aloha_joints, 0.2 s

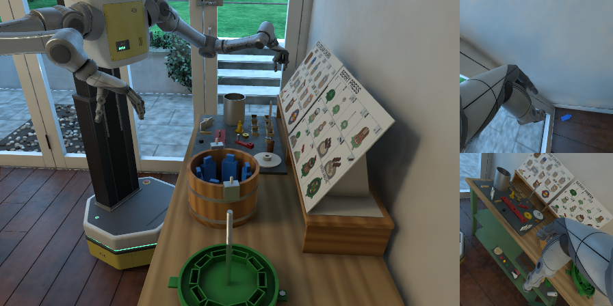R joints -10 89 11 131 97 -56 -11, 461 -406 1056, 0 0 -100, 68 73 0, 104, tips 9 -10 133, 25 112 135, 6 113 135, -11 113 131. L joints 11 55 3 95 22 -90 63, 547 687 955, 0 0 -100, -47 -88 0, 25, tips 14 -22 134, 16 -80 136, 7 -47 80, -11 -44 72. Torso joints 774. Base. Camera 1205 -1053 1463, -42 76 -50, 87 49 2
[0.188, 0.954, 0.056, 1.661, 0.381, -1.570, 1.100, 0.24, 0.014, -0.022, 0.134, 0.016, -0.080, 0.136, 0.007, -0.047, 0.080, -0.011, -0.044, 0.072, -0.176, 1.546, 0.200, 2.284, 1.693, -0.970, -0.196, 1.00, 0.009, -0.010, 0.133, 0.025, 0.112, 0.135, 0.006, 0.113, 0.135, -0.011, 0.113, 0.131, 0.774, 0.000, 0.000, 0.000]

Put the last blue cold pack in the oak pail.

[0.188, 0.954, 0.056, 1.663, 0.380, -1.571, 1.101, 0.24, 0.014, -0.022, 0.134, 0.016, -0.080, 0.136, 0.006, -0.047, 0.080, -0.011, -0.044, 0.072, -0.176, 1.545, 0.200, 2.282, 1.695, -0.970, -0.199, 1.00, 0.009, -0.010, 0.133, 0.025, 0.112, 0.135, 0.007, 0.113, 0.135, -0.011, 0.113, 0.131, 0.774, -0.017, 0.045, -0.034]
